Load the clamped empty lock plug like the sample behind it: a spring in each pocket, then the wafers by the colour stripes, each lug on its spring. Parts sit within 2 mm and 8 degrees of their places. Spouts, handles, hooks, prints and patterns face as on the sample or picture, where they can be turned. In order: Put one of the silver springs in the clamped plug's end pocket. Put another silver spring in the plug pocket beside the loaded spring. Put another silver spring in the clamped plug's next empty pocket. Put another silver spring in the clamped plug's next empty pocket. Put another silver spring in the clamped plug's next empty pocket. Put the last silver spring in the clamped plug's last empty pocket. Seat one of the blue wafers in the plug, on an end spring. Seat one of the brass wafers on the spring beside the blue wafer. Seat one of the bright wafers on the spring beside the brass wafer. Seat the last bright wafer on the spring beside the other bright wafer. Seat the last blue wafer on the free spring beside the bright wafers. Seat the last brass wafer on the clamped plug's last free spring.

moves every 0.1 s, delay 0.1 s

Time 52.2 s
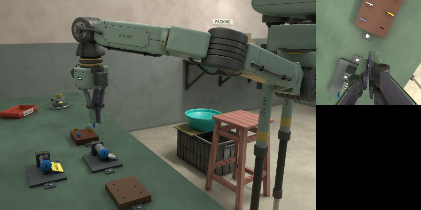C515 R459561442500600500571500571000e543513412

R511500465500560499500
R510501469500558499500
R509502472500558500500
R508503474500559500500
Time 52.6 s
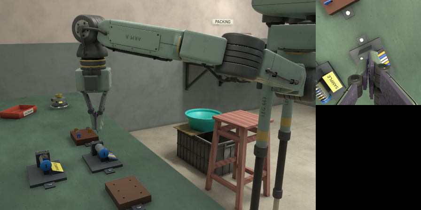C515 R464561427500600500600500494000e549516404

R507503479499556500500
R505505484499549500500
R504506488500538500500
R502507493500524500500
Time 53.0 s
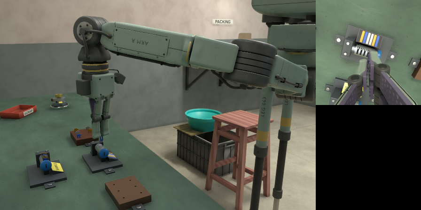C515 R467563418500600500565500424000e553518399

R501506497500511500500
R500505500
hold
R500501500500500500500
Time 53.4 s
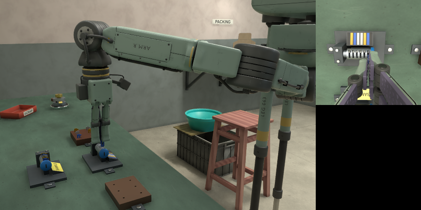C515 R467565416500600500547500412000e554520397

hold
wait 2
R500501500
R500503500501500501500
R500505500
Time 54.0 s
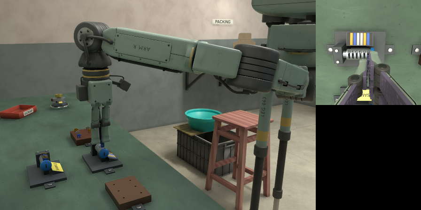C515 R467566416500600500547500412000e554520397

R500506500
R500506500
R500505500
R500505500
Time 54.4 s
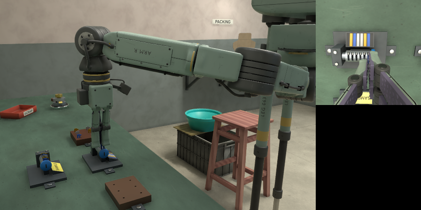C515 R467568416499600501547501412000e555522396

R500505500
R500504500
hold
hold
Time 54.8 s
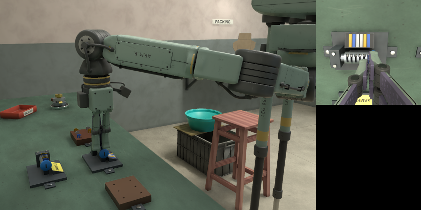C515 R467570416499600501547501412000e555523396

R500500500500500500510
hold
R500500499500500500506
R500498499
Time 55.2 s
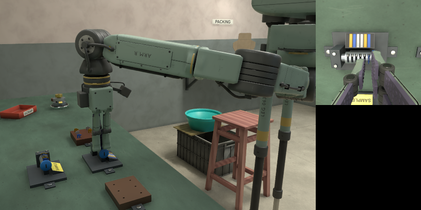C515 R467569417499600501547501412013e555523396

R499495501
R497492508
R494491515
R490492523
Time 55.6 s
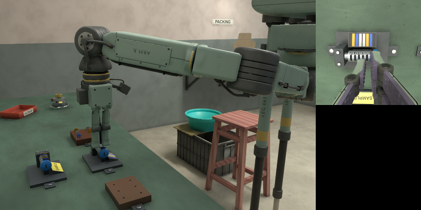C515 R467567418499600501547501412008e554522397

R487495530
R485497537499500499500
R483498542
R480500548
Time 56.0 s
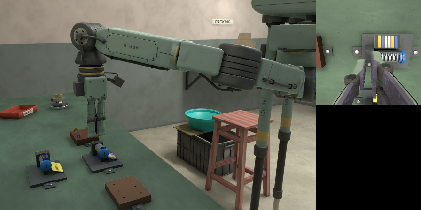C515 R461565431500600500547500412008e547520404

R479502549
R480504548
R482506544
R484508538
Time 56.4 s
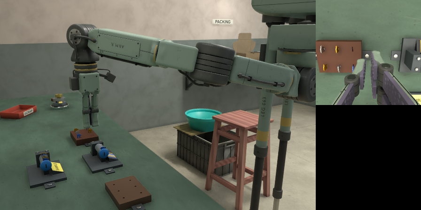C515 R453566452500600500547500412008e537520418

R487511530
R492514519
R496515510
R498512503
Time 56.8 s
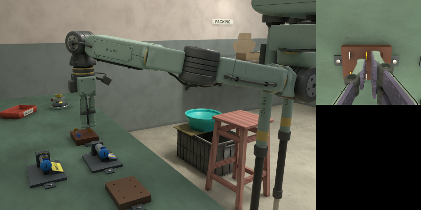C515 R448571463500600500547500412008e531523429

R500508500
R500505499
R500503500
R500501500
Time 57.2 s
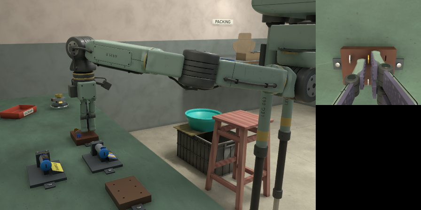C515 R448574463500600500547500412008e531525429

hold
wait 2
R500500500500500500492
hold
hold
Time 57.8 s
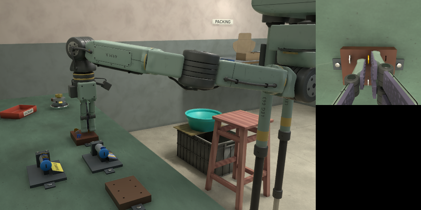C515 R448575463500600500547500412007e531525429

hold
hold
hold
R500499500
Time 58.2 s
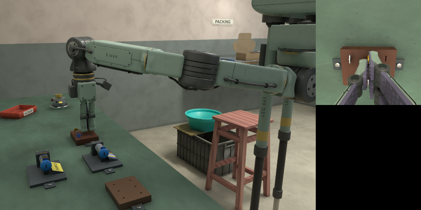C515 R448575463500600500547500412001e531525429

R500497500
R500493500
R500486500
R501481498
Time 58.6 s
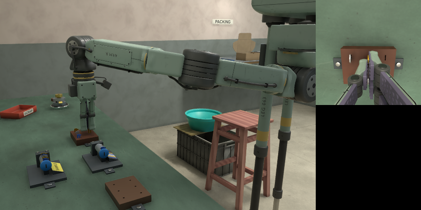C515 R448573463500600500547500412000e531524429

R504478491
R508479481
R513483468
R517490458
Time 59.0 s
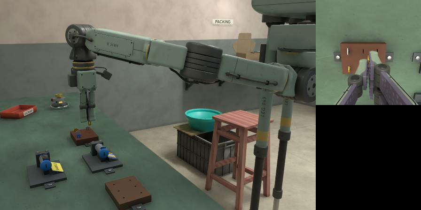C515 R449565459500600500547500412000e532520427

R519494453
R520496451
R521499451
R520501453
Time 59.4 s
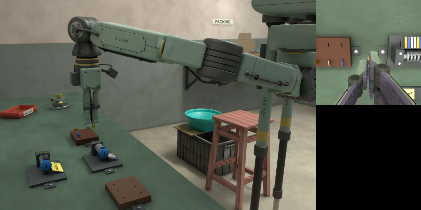C515 R457561440499600500547500412000e541518412

R517502459
R513503467
R510506474
R508508481
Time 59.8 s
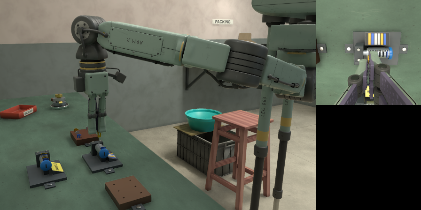C515 R464562423500600500547500412000e550518401

R504508490
R501507497
hold
hold
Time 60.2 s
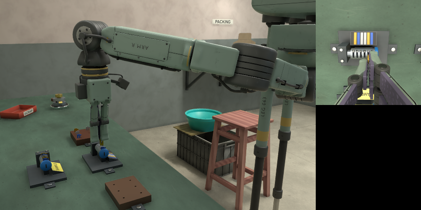C515 R466565418500600500547500412000e553520398

hold
R500500500
R500502500
R500503500
R500504500
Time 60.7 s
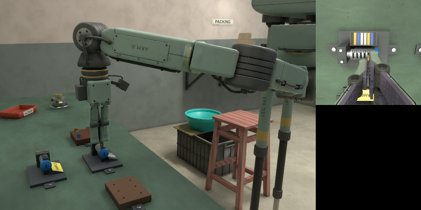C515 R466566418500600500547500412000e553520398

R500504500
R500505500
R500505500
R500504500
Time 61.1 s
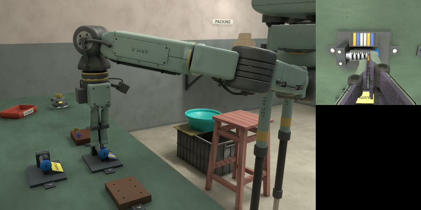C515 R466568418500600500547500412000e553521398

R500504500
hold
hold
hold
